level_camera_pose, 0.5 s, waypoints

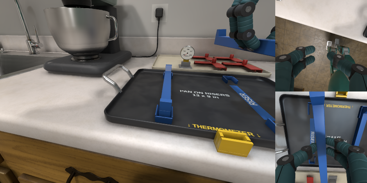R 196 15 222, 0 100 1, -99 0 13, 13, tips 0 -15 145, 12 15 146, -12 16 146. L -261 -68 159, -1 100 1, 100 1 0, 24, tips 0 21 145, 12 -20 147, -12 -20 147. Base. Head 0 26. Camera 139, 0 43 90, 100 0 0
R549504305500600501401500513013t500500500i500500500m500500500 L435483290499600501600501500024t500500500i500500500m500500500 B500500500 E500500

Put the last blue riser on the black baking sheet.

R549504305500600501401500513000t500511495i500490496m500491496 L434483290500600500600500500024 B471489439 E501500
